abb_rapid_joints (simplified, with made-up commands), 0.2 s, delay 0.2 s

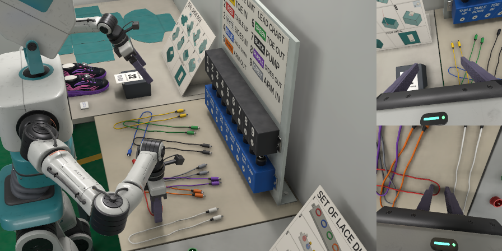R joints 71 65 -86 125 -104 84 -118, 352 -261 862, 0 0 -100, -1 -100 0, 34. L joints 51 81 -39 125 73 -80 40, 466 365 1022, 50 -1 -87, -2 -100 0, 128. Torso joints 381. Base. Camera 144 -1413 2047, 22 78 -58, 96 -28 -2
T_ROB_R: MoveAbsJ [70.9,64.7,-86.0,125.5,-104.1,84.1,-118.1], v10, fine, tool0;
T_ROB_R: g_MoveTo 33.6;
T_ROB_L: MoveAbsJ [50.5,81.4,-39.0,125.1,73.3,-79.8,39.9], v10, fine, tool0;
T_ROB_L: g_MoveTo 128.0;
Set_torso [380.6];
Set_base [0.0,0.0,0.0];

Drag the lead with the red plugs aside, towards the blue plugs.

T_ROB_R: g_MoveTo 0.0;
